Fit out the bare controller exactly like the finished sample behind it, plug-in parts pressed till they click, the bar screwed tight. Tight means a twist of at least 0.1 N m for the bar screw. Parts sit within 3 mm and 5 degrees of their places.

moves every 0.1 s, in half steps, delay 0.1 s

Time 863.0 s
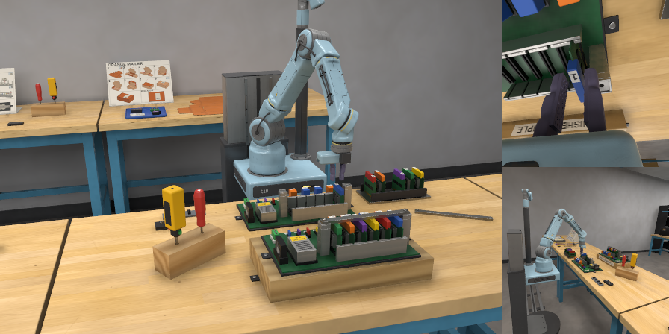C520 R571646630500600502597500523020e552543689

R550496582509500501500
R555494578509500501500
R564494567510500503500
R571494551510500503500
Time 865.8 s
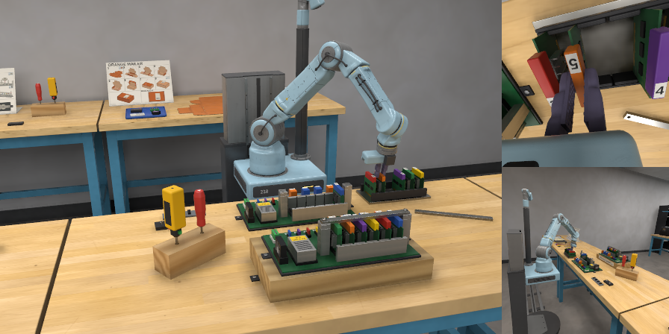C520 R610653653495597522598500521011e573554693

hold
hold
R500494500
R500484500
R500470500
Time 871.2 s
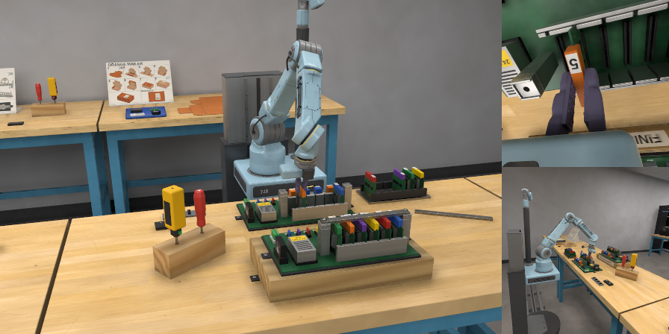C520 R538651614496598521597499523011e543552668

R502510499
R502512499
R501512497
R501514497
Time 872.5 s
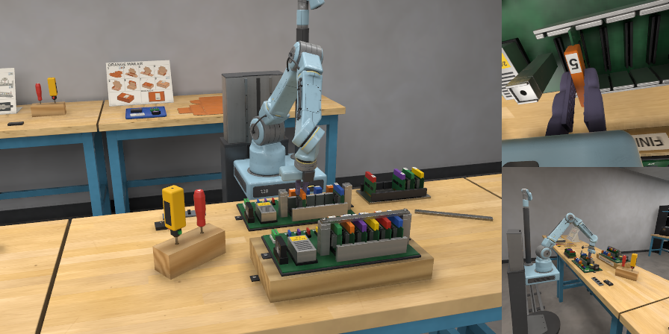C520 R538652614496598521597499523011e544553667

hold
R500500500500500500500
hold
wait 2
R500500500500500500510
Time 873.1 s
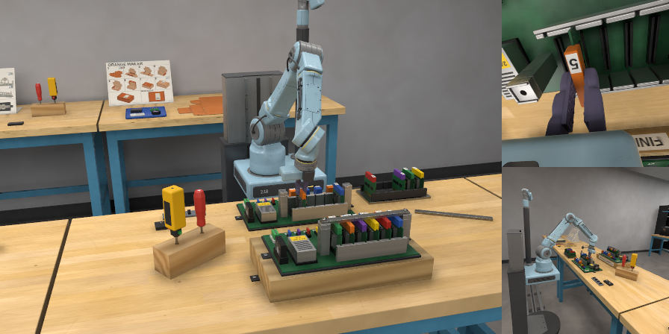C520 R538652614496598521597500523011e543552667

R500500500500500500509
hold
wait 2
R504498499
R508496499499500498500
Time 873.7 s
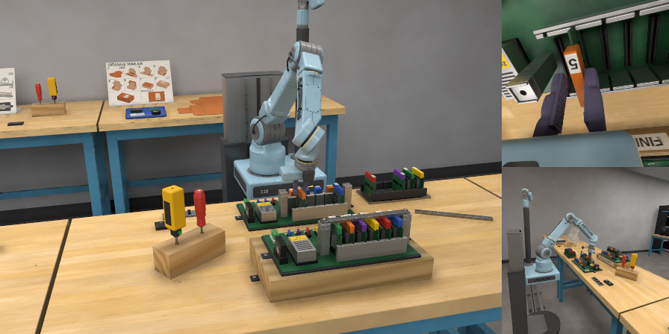C520 R538652614496598521597500523020e543552667

R506490500
R501484497
R501478496
R502476495
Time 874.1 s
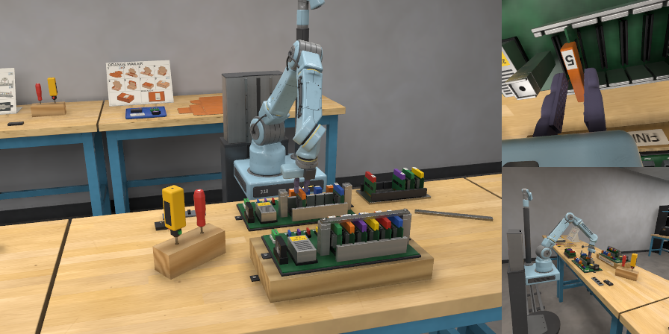C520 R539650613496598521597499523020e543551668

R523476507
R552478520
R577476532499500503500
R592474538
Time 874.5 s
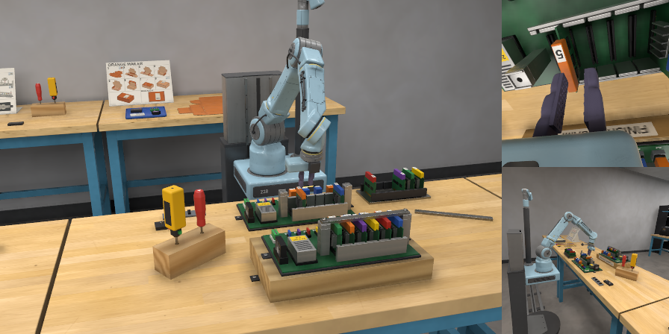C520 R545644615496598521597499523020e544549672

R597478540
R599484542
R602492543
R602496543e542506530
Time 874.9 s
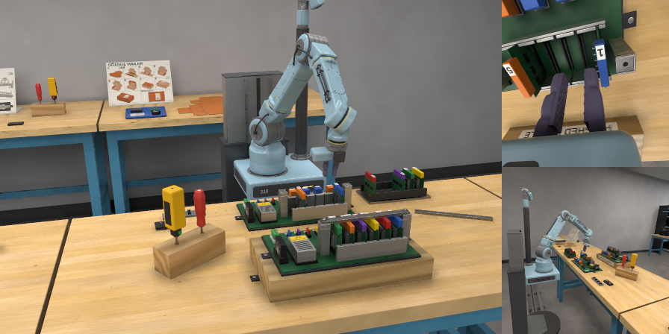C520 R566640624495598520597500523020e551547680

R601498541500502500500
R601500541
R602500543
R602500543
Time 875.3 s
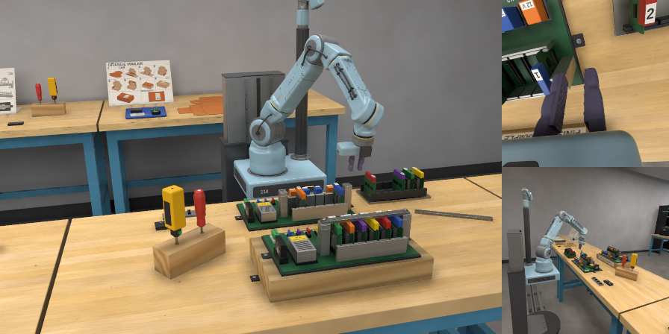C520 R588639633495598520598501522020e560548687

R602500543
R599502542
R602502543
R602504543
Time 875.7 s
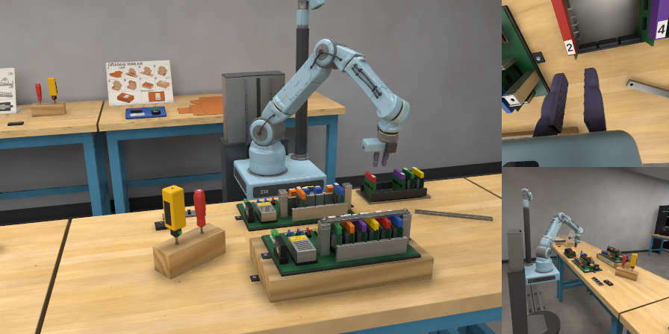C520 R610639643495598520598501522020e569553691

R602508543e553536519
R599512542
R592514538
R577512532499502498500
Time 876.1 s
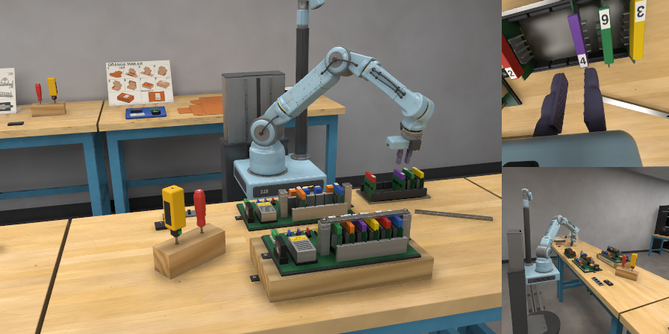C520 R629640651495598520598501522020e580560694

R560510526
R543506519
R522504509
R507502502500500500500
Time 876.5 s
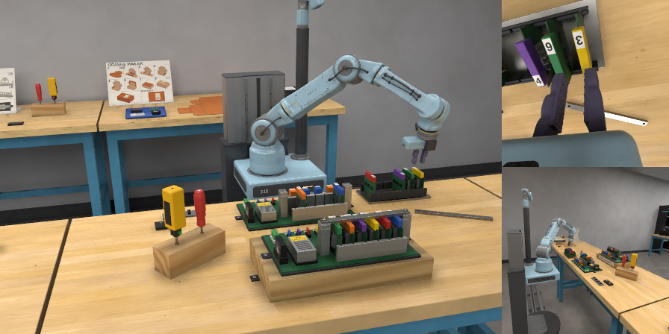C520 R645642658495598520598500521020e587567696

hold
hold
R498520505502500499500
R495540510
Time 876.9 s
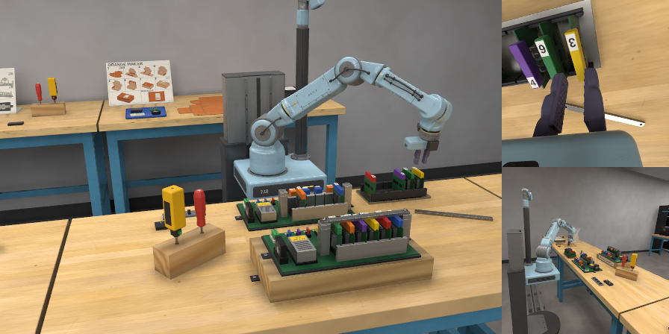C520 R647643658495598520598500521020e588568696

R496544508503500501500
R498536507
R495522504
R494510502
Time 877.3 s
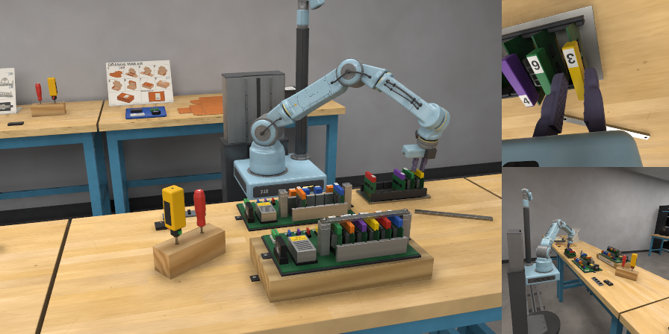C520 R646651660495597522598500521020e589570695

hold
hold
R500500500500502500480
hold
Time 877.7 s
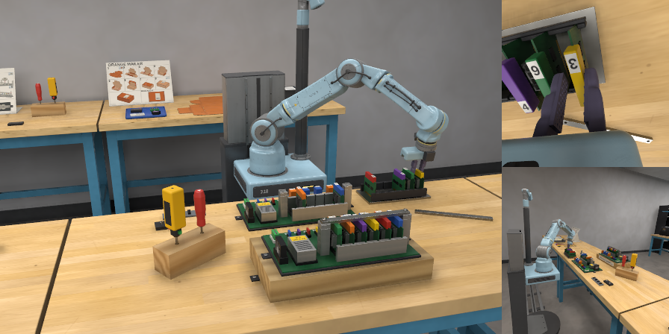C520 R645652660495597522598500521020e589570695

R500500500500500500500
hold
hold
hold
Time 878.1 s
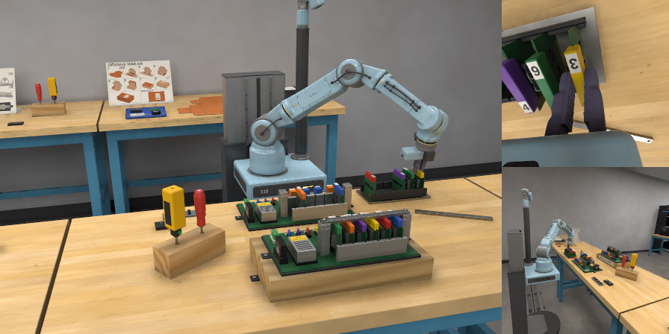C520 R645652660495597522598500520011e589570695

hold
hold
R500494500
R500484500
R500470500
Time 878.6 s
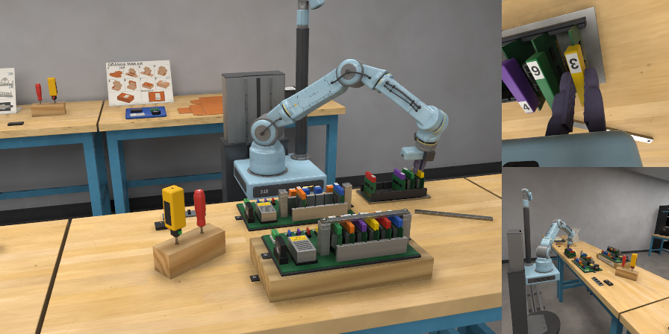C520 R645652660495597522598500520011e589570695

R500460500
R500444500
R497430499
R495426498
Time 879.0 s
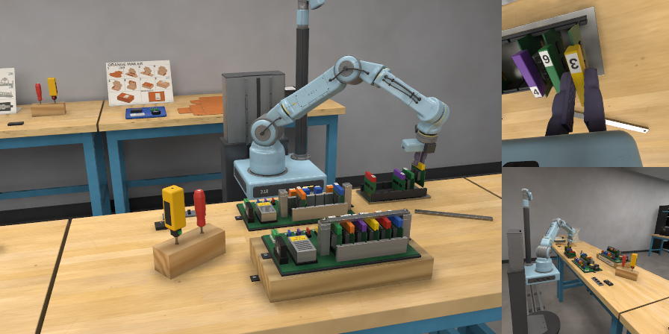C520 R645643660495597522598500520011e587567696

R487432494
R469450485
R447466476e469470502
R427480466
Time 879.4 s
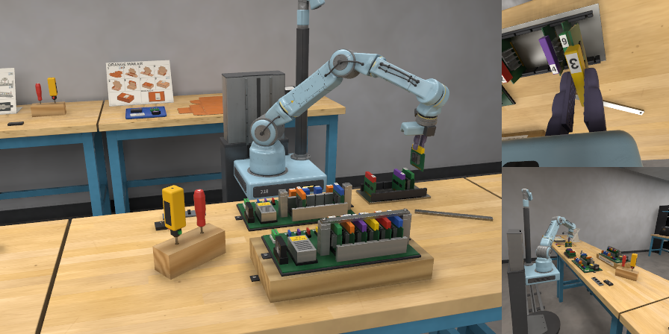C520 R642629658495597522598500520011e582561696

R410488460
R401492452500498500500
R399496453
R399498455
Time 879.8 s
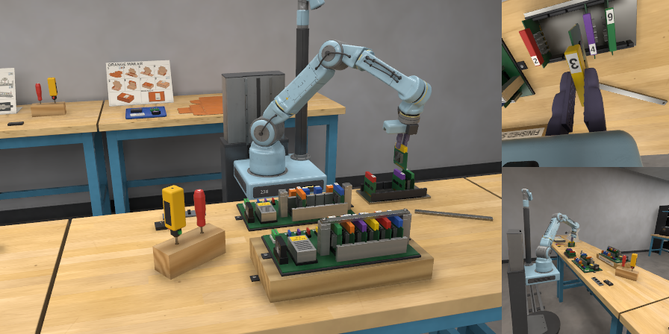C520 R626626651496597522598500521011e572553695

R399500455
R399500453498498501500
R401498454
R401498454
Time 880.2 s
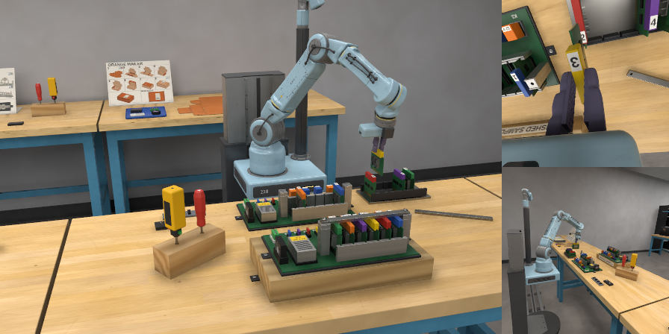C520 R601626639496598521598500522011e561547692

R401500454e468488486
R401500454
R399500455
R399502455
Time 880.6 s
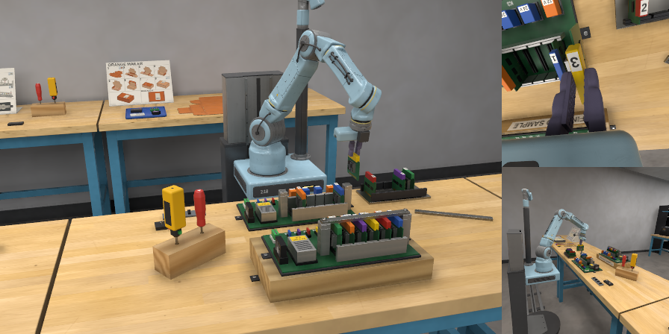C520 R582626631496598521597500522011e553544688

R405506457498498501500
R419510463
R436516469
R462532483
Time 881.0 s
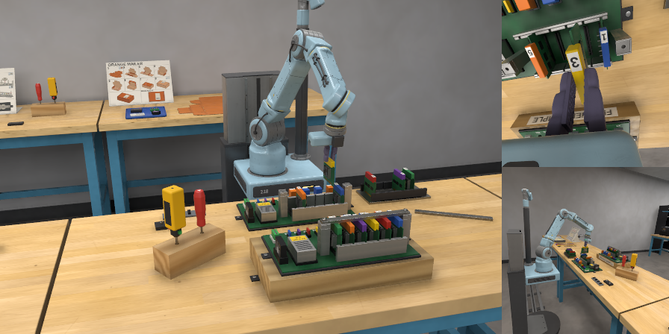C520 R559627620495598520597500523011e546544682

R483546493
R497546499
R500538500
R500520500
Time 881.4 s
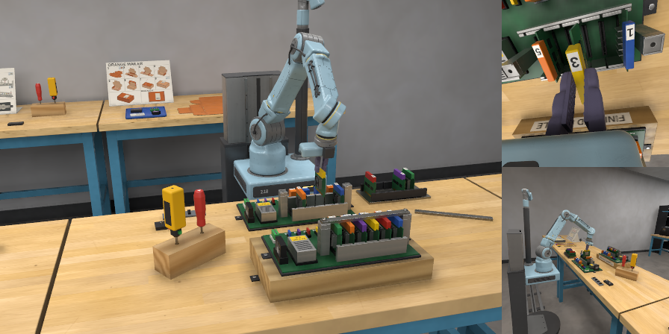C520 R554636617495598520597500523011e546546678

hold
hold
R500506500502500499500
R501512497503502497500
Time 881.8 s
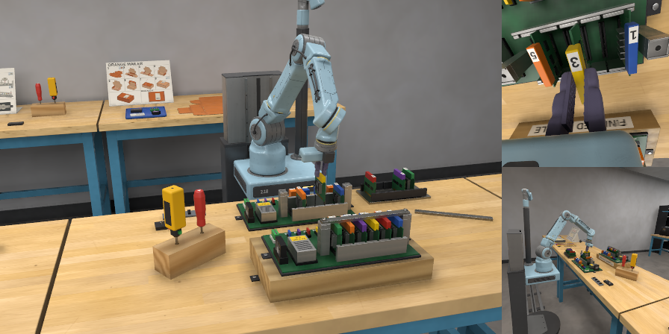C520 R554638617495598520597500523011e546547677

R501512497
R499508498
R500506500
R500508500
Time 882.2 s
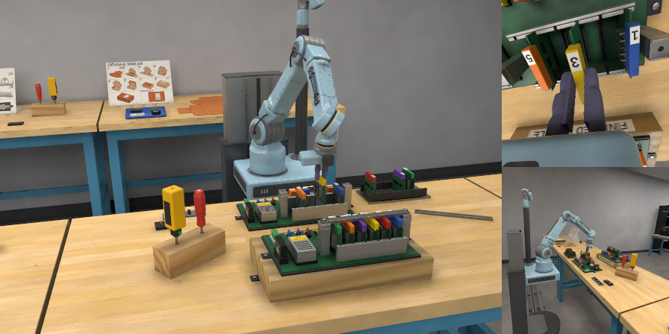C520 R554641617497598521598498522011e547548675

R500508500
R500508500
R500506500
hold
